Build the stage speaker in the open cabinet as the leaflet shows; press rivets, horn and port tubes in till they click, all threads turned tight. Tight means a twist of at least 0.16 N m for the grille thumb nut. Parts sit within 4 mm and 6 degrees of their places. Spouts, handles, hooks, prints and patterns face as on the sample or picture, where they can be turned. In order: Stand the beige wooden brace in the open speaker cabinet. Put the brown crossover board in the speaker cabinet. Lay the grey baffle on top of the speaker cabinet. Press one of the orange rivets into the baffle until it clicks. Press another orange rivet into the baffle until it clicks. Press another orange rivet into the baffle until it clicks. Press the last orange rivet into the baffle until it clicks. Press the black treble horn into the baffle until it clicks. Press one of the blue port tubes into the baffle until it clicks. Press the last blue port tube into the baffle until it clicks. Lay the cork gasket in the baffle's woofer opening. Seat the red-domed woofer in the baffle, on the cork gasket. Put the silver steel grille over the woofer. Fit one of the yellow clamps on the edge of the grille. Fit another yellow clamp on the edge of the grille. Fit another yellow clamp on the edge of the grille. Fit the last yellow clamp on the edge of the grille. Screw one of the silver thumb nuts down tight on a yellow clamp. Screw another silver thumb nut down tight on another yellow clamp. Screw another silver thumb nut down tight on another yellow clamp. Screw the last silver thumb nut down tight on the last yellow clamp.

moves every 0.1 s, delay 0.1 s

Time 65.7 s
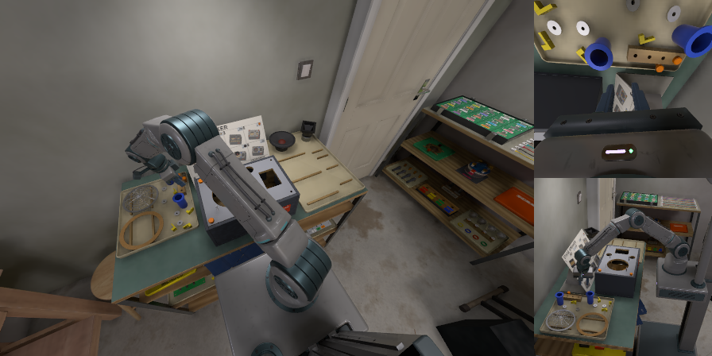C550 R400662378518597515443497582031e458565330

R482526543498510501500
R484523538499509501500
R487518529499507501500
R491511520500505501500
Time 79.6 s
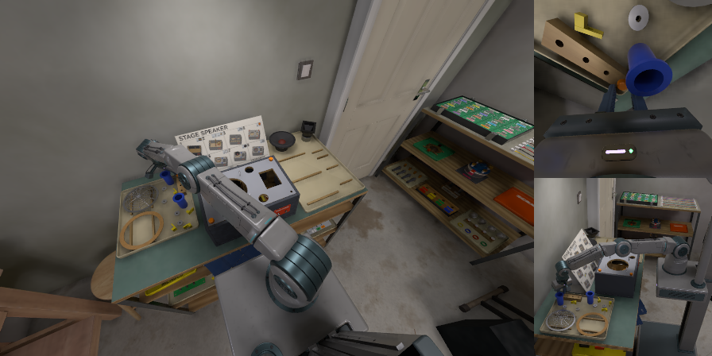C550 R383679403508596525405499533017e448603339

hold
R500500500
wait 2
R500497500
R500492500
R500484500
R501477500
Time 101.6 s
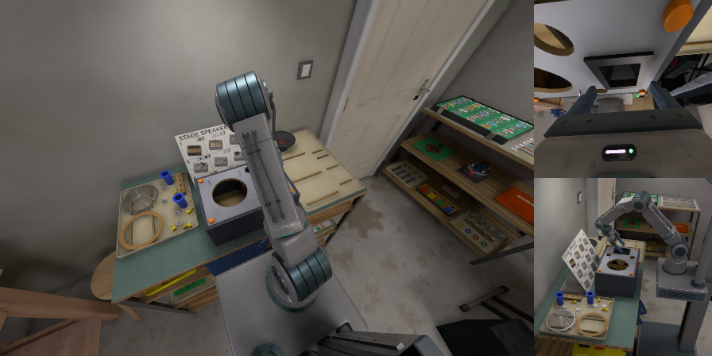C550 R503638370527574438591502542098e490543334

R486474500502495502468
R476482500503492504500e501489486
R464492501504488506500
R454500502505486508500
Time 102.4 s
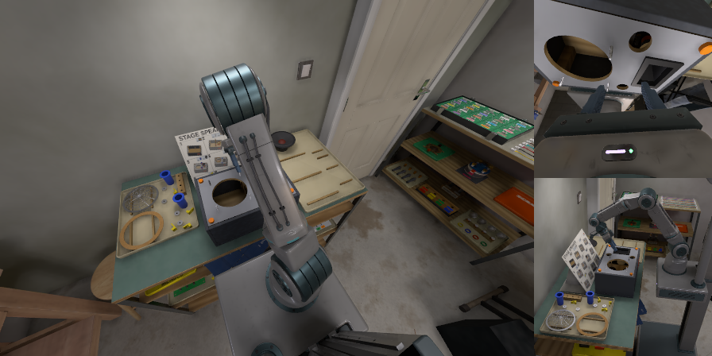C550 R474631370530585457572510569066e484539324

R441507499507484510500
R441507499507484510500
R442509498506483510500
R442511497506483510500
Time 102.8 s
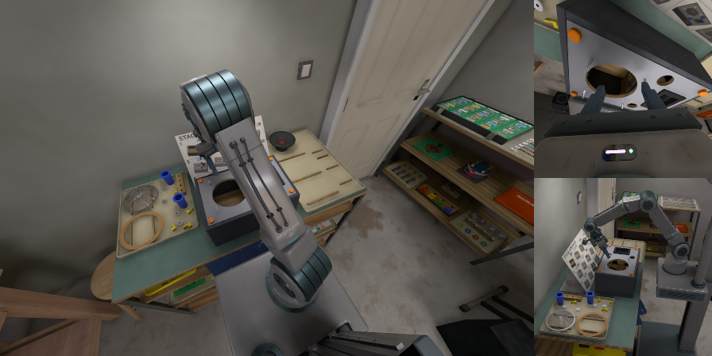C550 R450633370526592471553511584066e478541321

R443515496506483509500
R445517496507483509500
R447522495506483510500
R450525493506483510500
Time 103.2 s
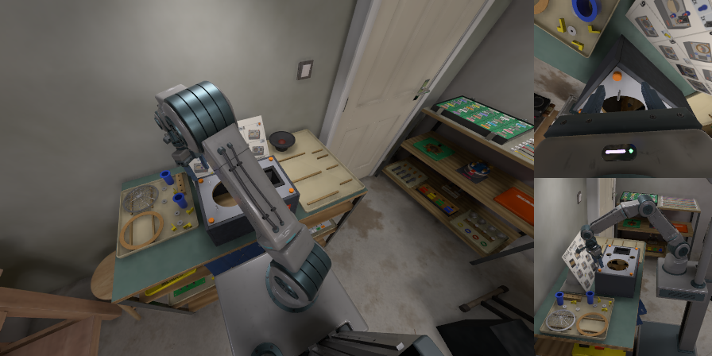C550 R427639368519597485529509595066e470545319

R454530491506483510500e485512501
R457535490506483510500
R462537490505484509500
R469537490504486508500
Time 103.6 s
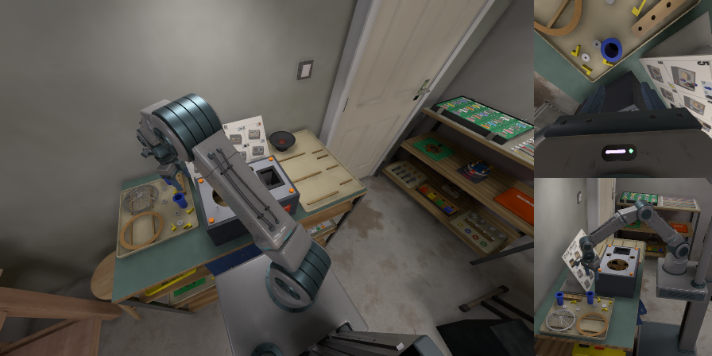C550 R408652363508600496505504600066e463551319

R477530492503489506500
R486521494502493505500
R493511496501496503500
R497504498
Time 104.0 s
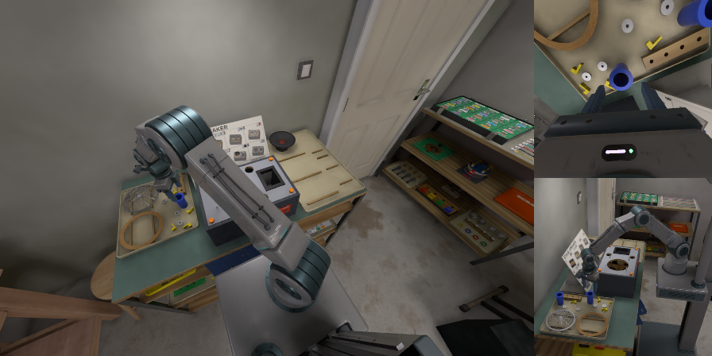C550 R400663360500600500491500600066e459555320

hold
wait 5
R501500500
hold
R501500501
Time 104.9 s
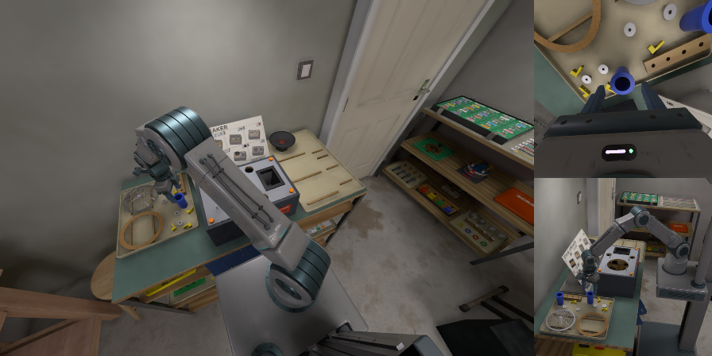C550 R399664360500600500490500600066e459555320

hold
hold
R500504499
R500508498
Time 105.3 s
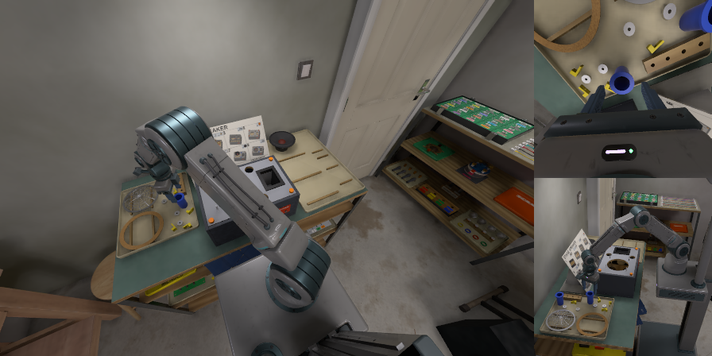C550 R399664360500600500490500600066e459555320

R500511498
R500511500
R501509500
R500505500
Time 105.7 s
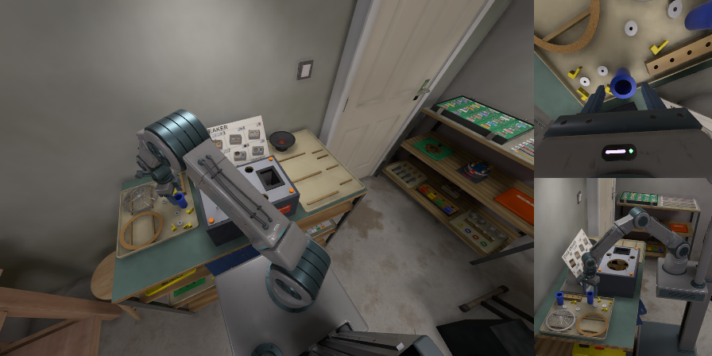C550 R399669360500600500490500600066e458557320

R500502500
hold
hold
R501500500500500500460
R501500500500500500460
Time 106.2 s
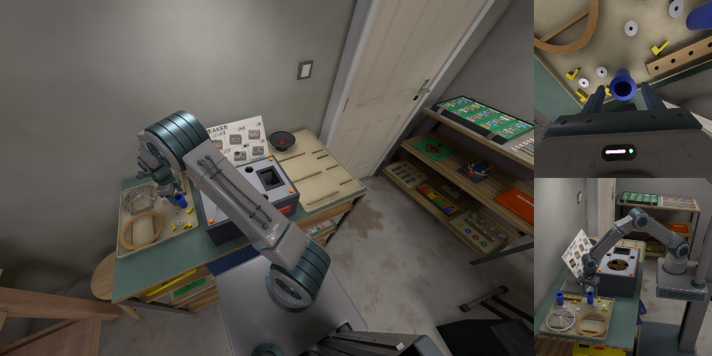C550 R399669360500600500490500600066e458557321

R500500500500500500460
R500500500500500500490
R500500500500500500490
R500500500500500500490
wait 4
R501497500
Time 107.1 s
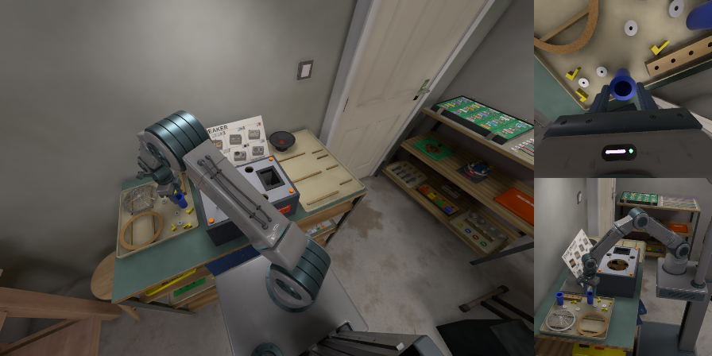C550 R399669360500600500490500600048e457557321

R501492500
R501482501
R502472502
R505461504500499501500
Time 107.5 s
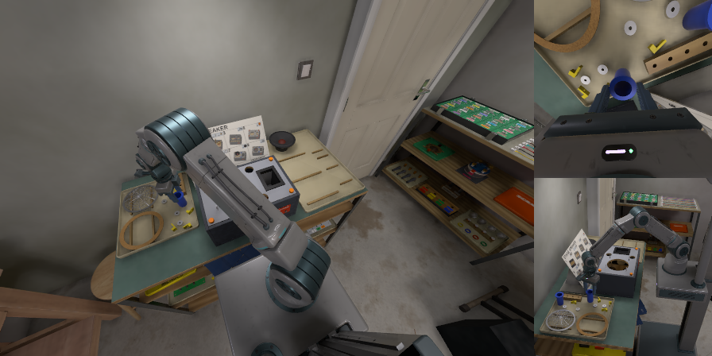C550 R400663360500600500490500600048e460554319

R509453505
R514448507
R517447509500499500500
R523449511
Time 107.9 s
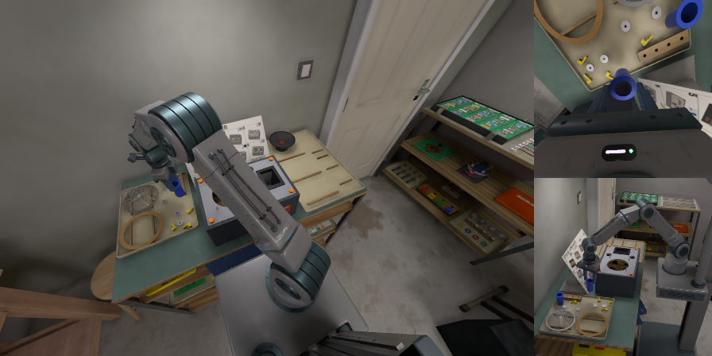C550 R405643363499600500489500599048e469544316

R528452513e529479496
R534457514499499500500
R539461515
R544467515
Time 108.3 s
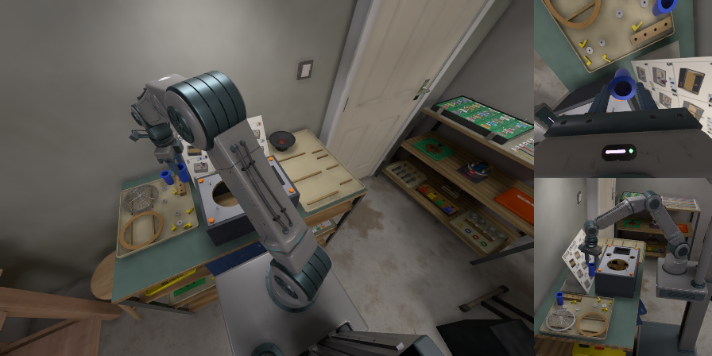C550 R418624369498600500487500599048e481536314

R547472515
R550479515500499500500
R552484516
R554490515500499499500
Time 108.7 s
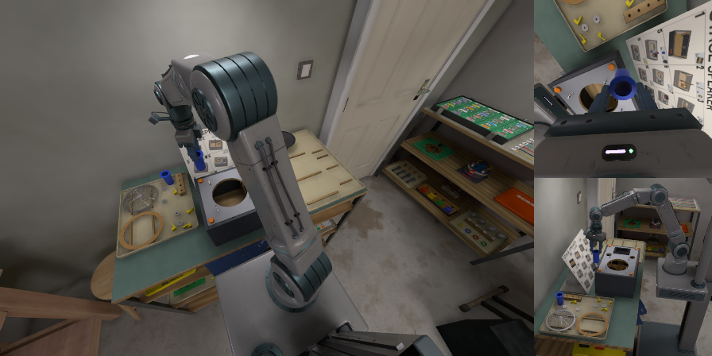C550 R438615375498600500486500599048e492529311

R555496514500499499500
R556503513
R555508511500499499500
R553515509
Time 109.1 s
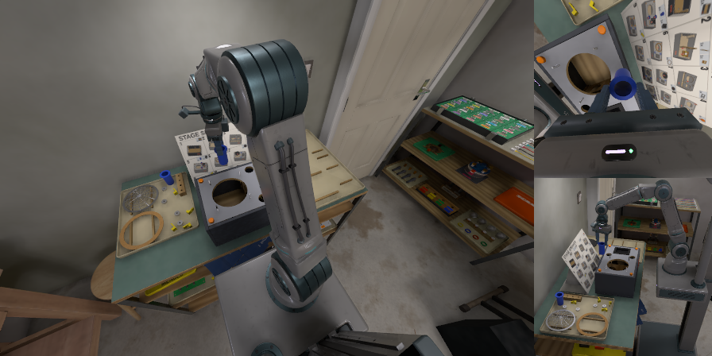C550 R460615381499600500485500599048e501526309

R548520507500499499500
R539523505
R529521503500499499500
R517517501
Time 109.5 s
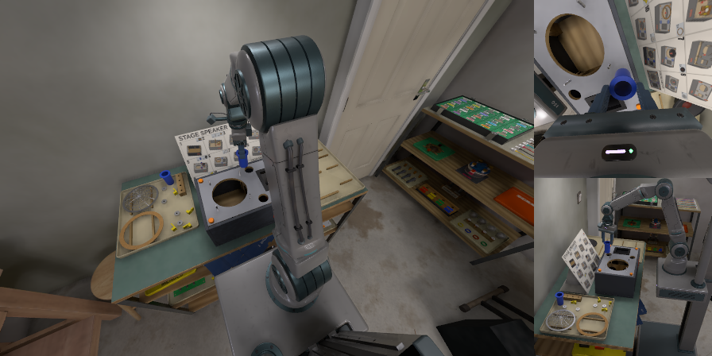C550 R476624384500600500484500599048e505526310

R508511500
hold
hold
R500500500
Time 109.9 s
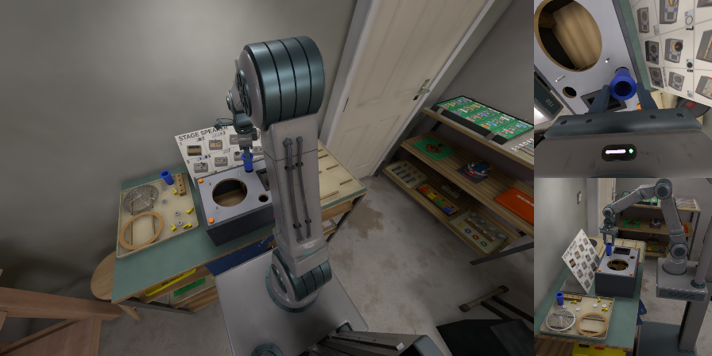C550 R479627384500600500483500599048e505526311

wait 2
R500503499
R501506499500500501500
R501507499
R501508500
R500511500
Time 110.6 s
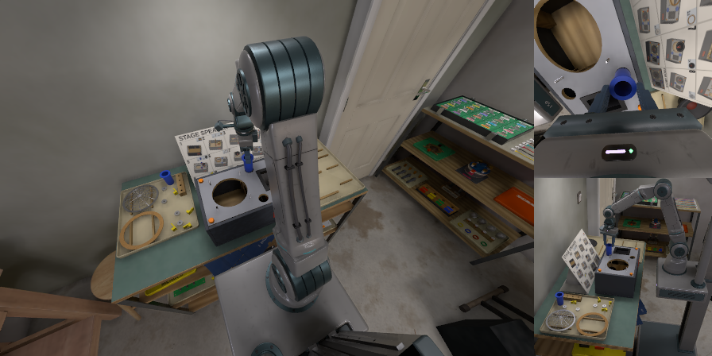C550 R479629384499600500484500599048e505527312

R500516500
R500524500
R500529499
R500527500
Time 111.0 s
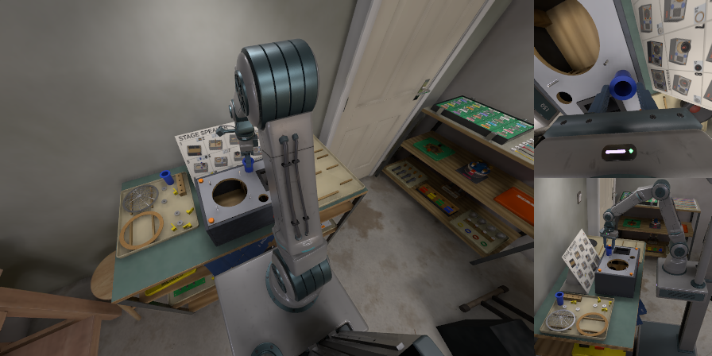C550 R479637384499600500483500599048e503529316

R500521500
R500514500
R500510500
R500510500
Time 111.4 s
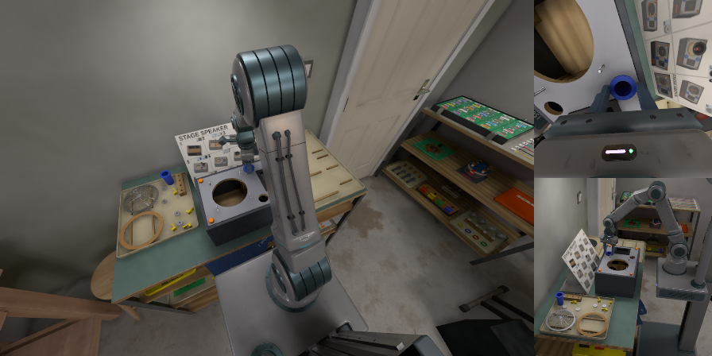C550 R479645384499600500484500599048e501531319

R500511500
R500515500
R500519499
R500520499
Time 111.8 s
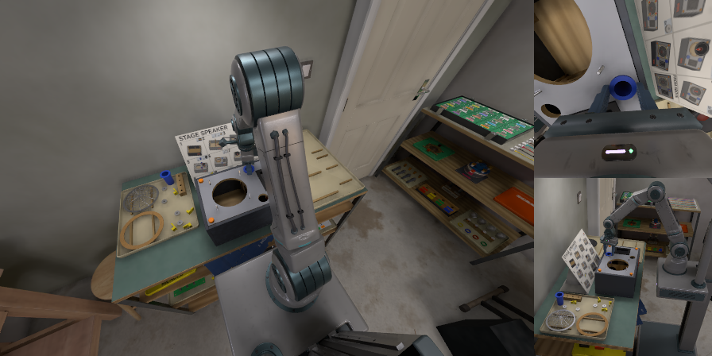C550 R479646385499600501484499599048e500531321

hold
hold
R500511500
R500503500
R500500500
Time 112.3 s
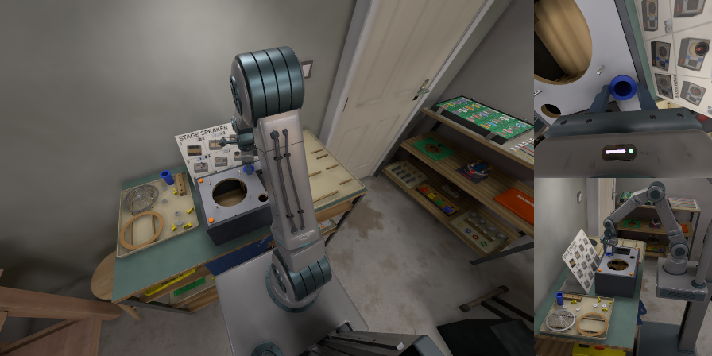C550 R479646384499600501484499599048e501531320

R500499500
R500498500
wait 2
R500498499499500500511
hold
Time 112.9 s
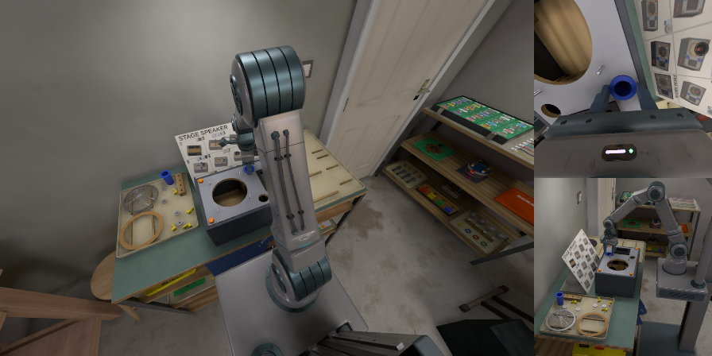C550 R479646384499600501484499599048e501531319

hold
R500500500
R500499501
R500496500
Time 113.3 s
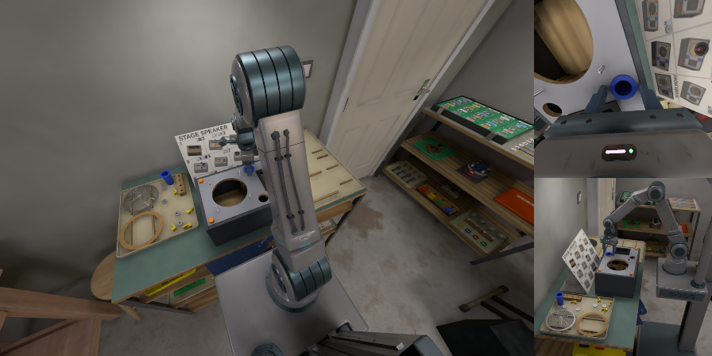C550 R479645384499600500484500599059e501531319

R497489500
R492481500
R484472501500501501507
R476465501499503502500
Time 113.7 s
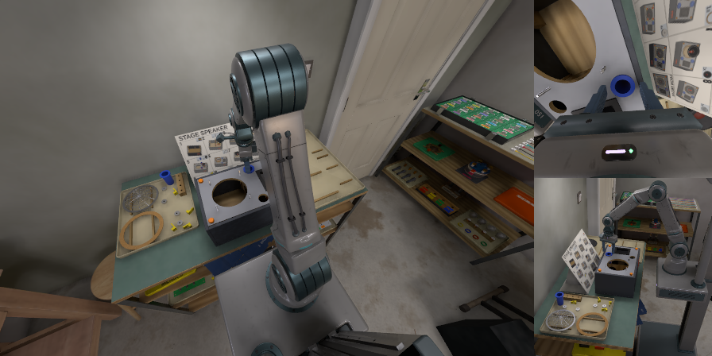C550 R476638384499600500484500599066e502529316

R466463501499504502500
R458465501499504502500
R452471500499503503500
R448478500500503503500
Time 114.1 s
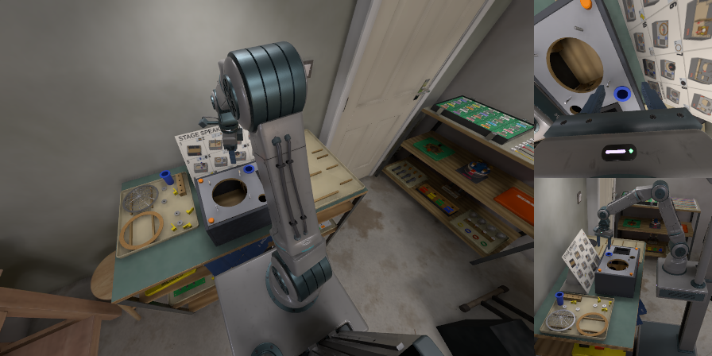C550 R460624384495600499489501599066e499529313

R445487500500504503500
R442495500500504503500e481510511
R442502500501504503500
R443508501501503503500
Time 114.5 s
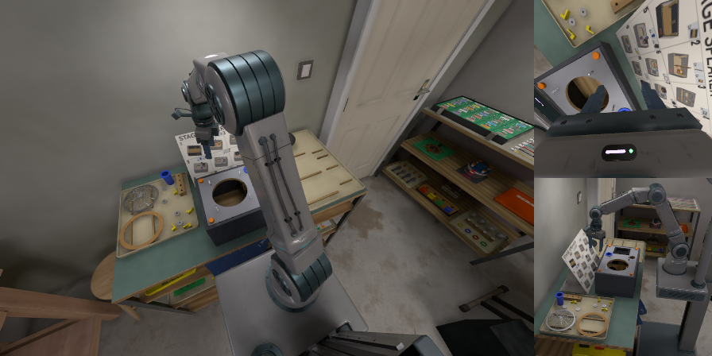C550 R437621383492600499495500600066e491533317

R443514500501503503500
R444519501501503503500
R446523502502504503500
R448526503502504503500
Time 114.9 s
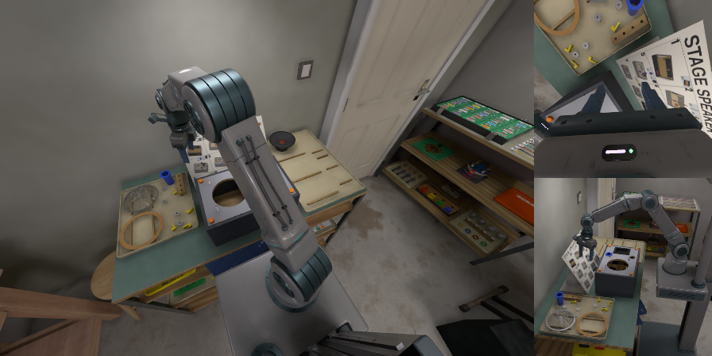C550 R414628383488599501499499600066e478541322

R449529504502503503500
R451531505501503502500
R453533506501503502500
R454535508501504503500
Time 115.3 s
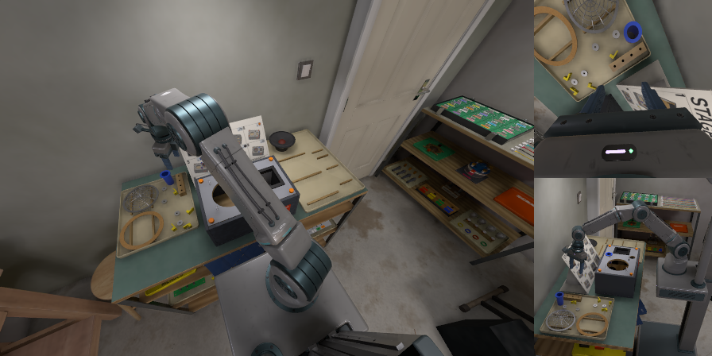C550 R394640385486599503504498600066e464555327

R456537511501504503500
R459538514501505503500
R464537517500505503500
R469533519500505503500
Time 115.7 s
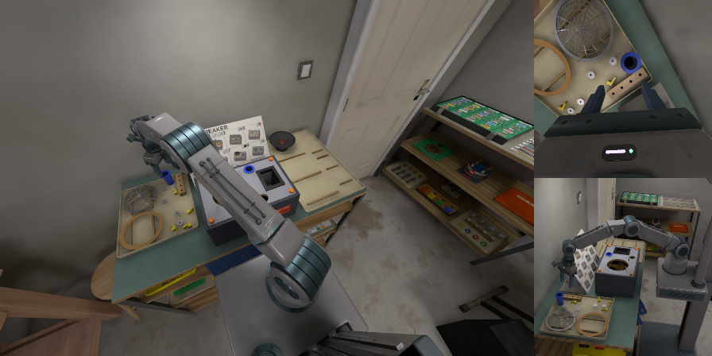C550 R377655389482598504511498599066e452576332

R477526517500504503500
R486518513500503502500
R493509507499502502500
hold
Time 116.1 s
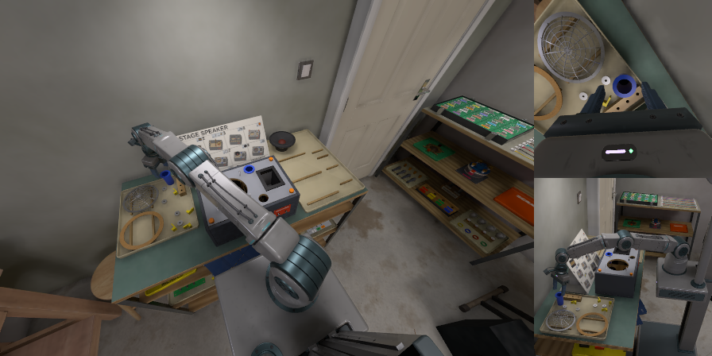C550 R370664395480598504516500599066e448593336

hold
hold
hold
hold
R501504500
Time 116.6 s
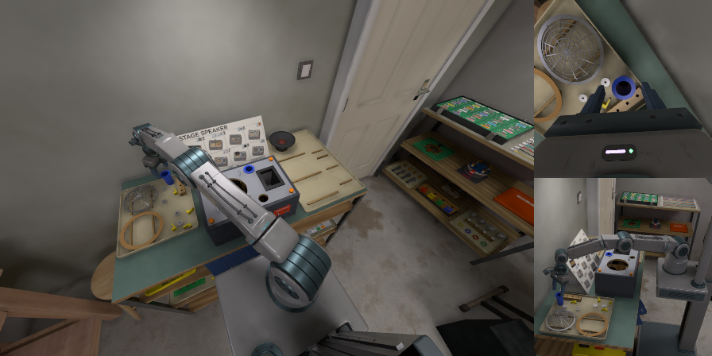C550 R370664395479598503516500599066e449594337

R502507500
R502510500
R501510500
R500509500
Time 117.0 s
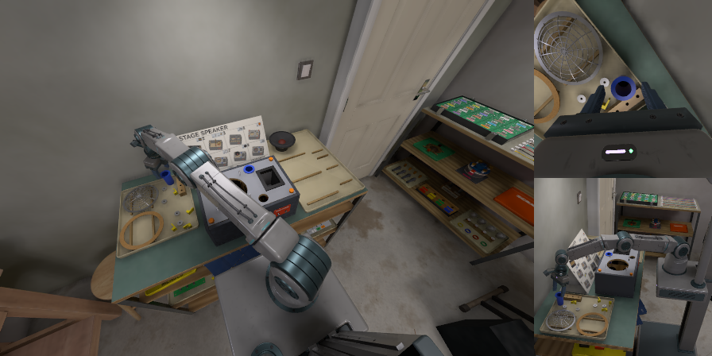C550 R370667395479598503516500599066e448594337

R500506500
hold
hold
hold
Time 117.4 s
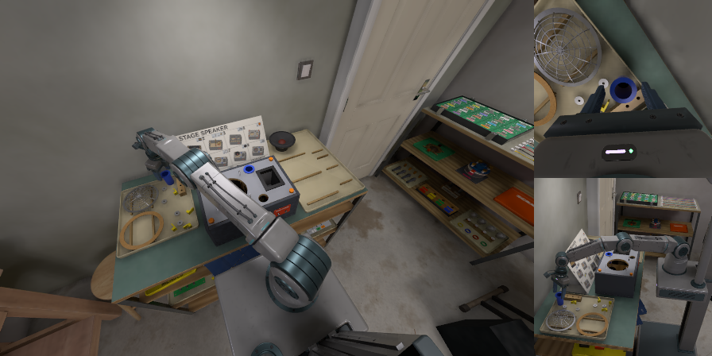C550 R370669395479598503516500599066e448595337

R500500500500500500460
R500500500500500500460
R500500500500500500460
R500500500500500500490
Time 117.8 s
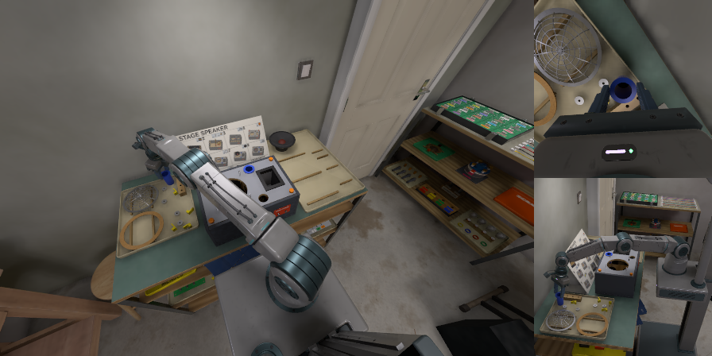C550 R370669395479598503516500599048e448595337

R500500500500500500490
R500500500500500500490
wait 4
R501497500
R501492500
R504483498500498500500
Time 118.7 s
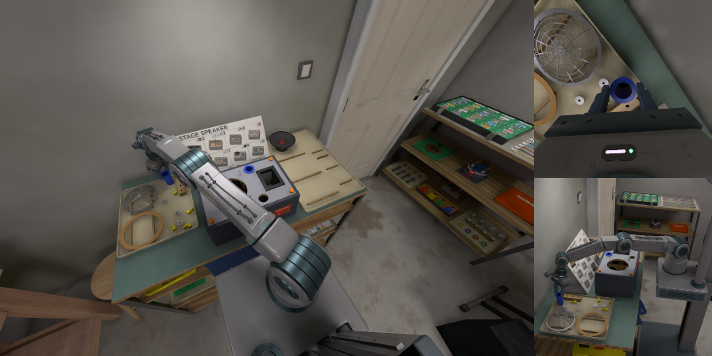C550 R370668395479598503516500599048e449594337

R509474496501495499500
R516464492501491499500
R524459488500488499500
R532457485500486499500
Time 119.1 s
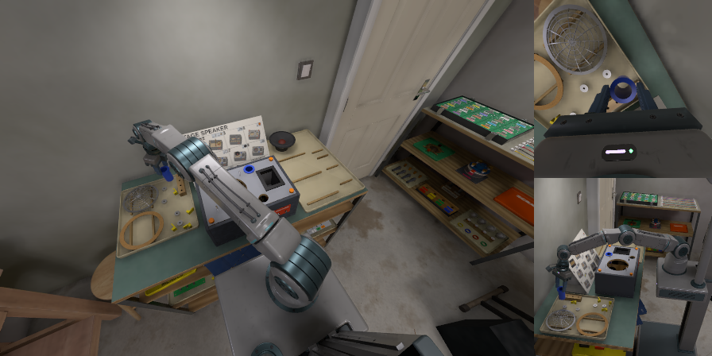C550 R376655392480598502505499600048e453578334

R537459484500485498500
R541462483500484498500
R544466483500485499500
R547469482500486499500e539455488
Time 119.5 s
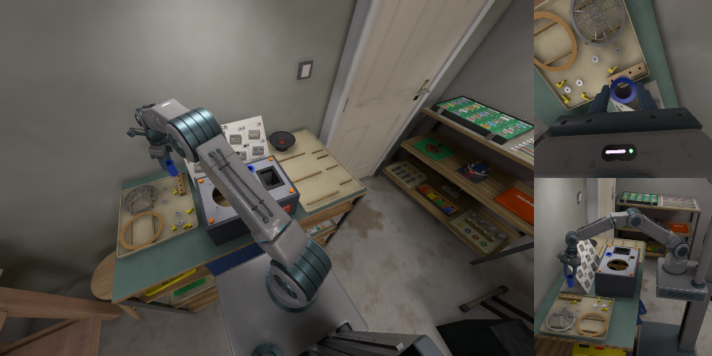C550 R392639385481598499483497599048e466556329

R549471482499487499500
R550474482499487499500
R551476482499487499500
R551478481499487499500
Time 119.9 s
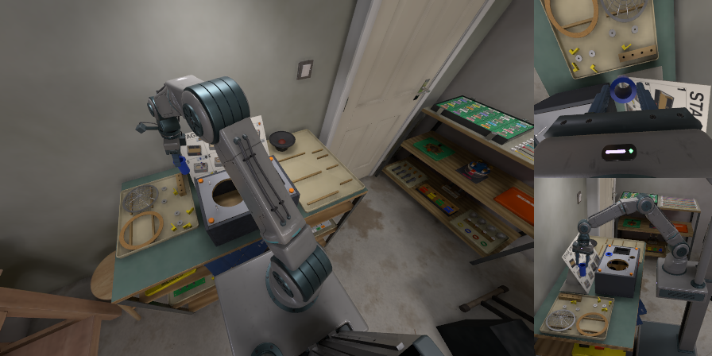C550 R412628378482598496465497594048e482540323

R552480482499488499500
R553483482499489500500
R553484481499489500500
R554486481499489500500
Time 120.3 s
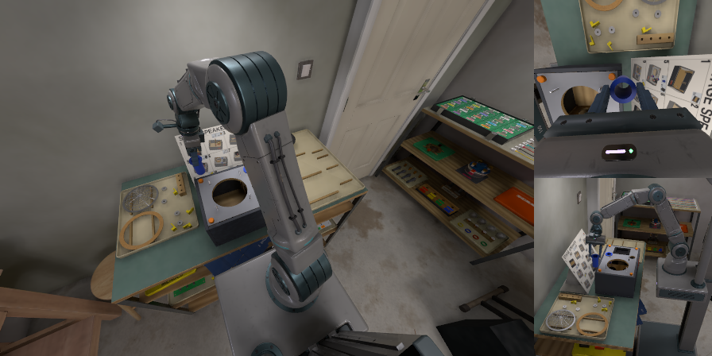C550 R434621371483598493450498587048e497529313

R554487481499489500500
R555489481499490500500
R555491481499490500500
R555494480499490500500
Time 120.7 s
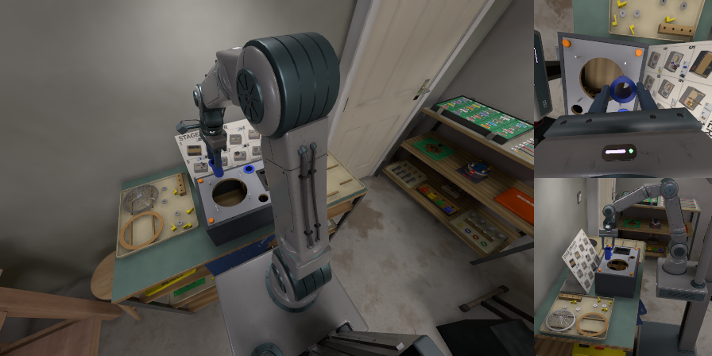C550 R456616363484598490437498578048e509523301

R554496479499489500500
R554499478498489499500
R553503477498490499500
R550509477499490500500
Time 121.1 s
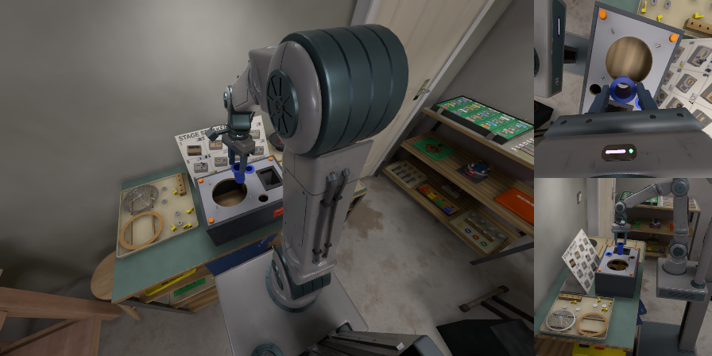C550 R478616355486598486427499568048e517520289

R545515477499491500500
R535519479499492500500
R524520484499494499500
R513516491
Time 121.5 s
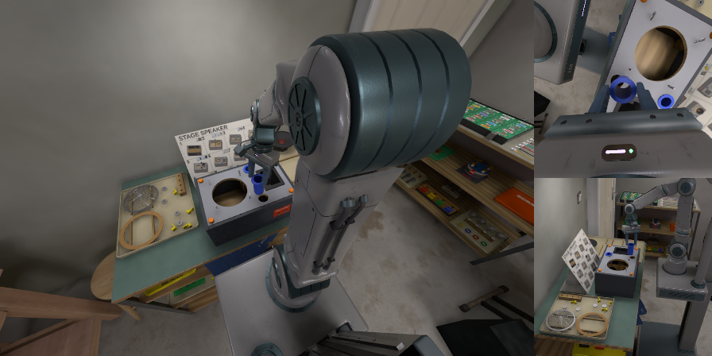C550 R493623346487598484419499559048e520519283

R506511496499499500500
R502506499
hold
hold
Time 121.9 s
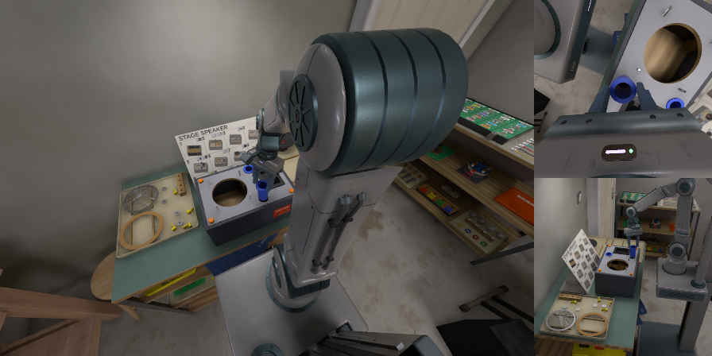C550 R495626345487598483419499558048e519519285

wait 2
R500503500502499499500
R501507500
R501508500
R501508501501500500500
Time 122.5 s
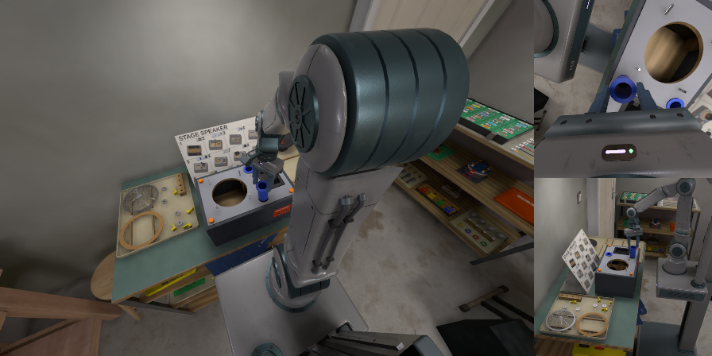C550 R495628346488598485418499558048e519519285

R501512500
R500517499
R500524500
R500528501
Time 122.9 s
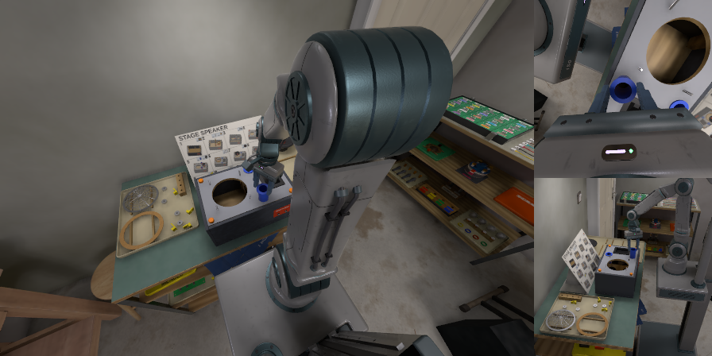C550 R495633346488598486418499558048e518520290

R500527500
R500521500
R500515499
R500510500
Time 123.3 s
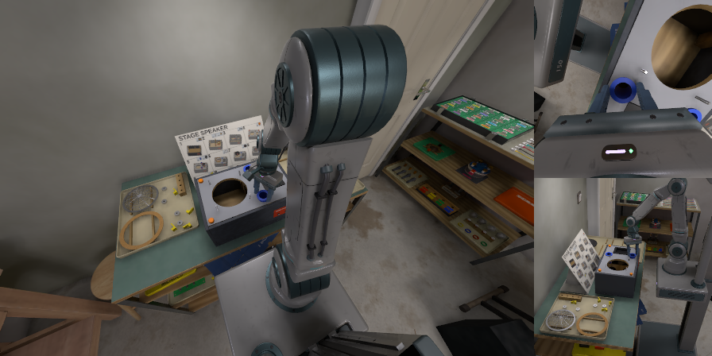C550 R495644346488598485418499558048e516521297

R500509500
R500509499
R499512499
R499515499
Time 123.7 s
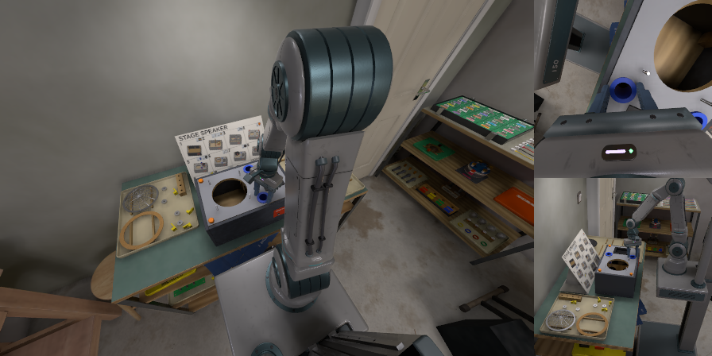C550 R495646346488598486418498558048e516521299

R499516499
hold
hold
R500508499
R500502499
